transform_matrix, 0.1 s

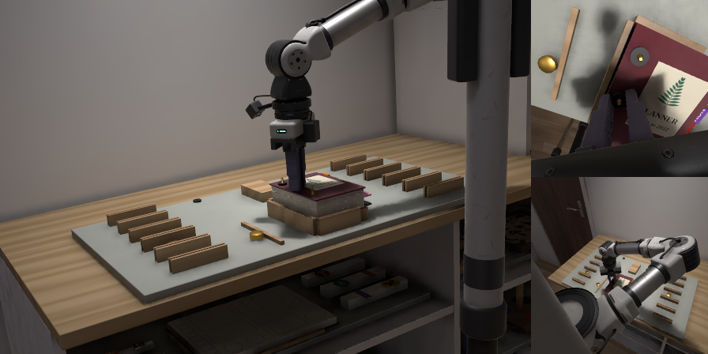R 538 299 94, 0 0 -100, 83 -55 0, 16. Base. Camera -604 544 418, 95 -16 -26, -18 -98 -8
matrix: 0.552 0.834 -0.002 0.538 0.834 -0.552 0.002 0.299 0.001 -0.002 -1.000 0.094; gripper: 0.016
base: 0.000 0.000 0.000

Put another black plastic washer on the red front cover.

matrix: 0.551 0.835 -0.001 0.537 0.835 -0.551 0.002 0.299 0.001 -0.002 -1.000 0.092; gripper: 0.000
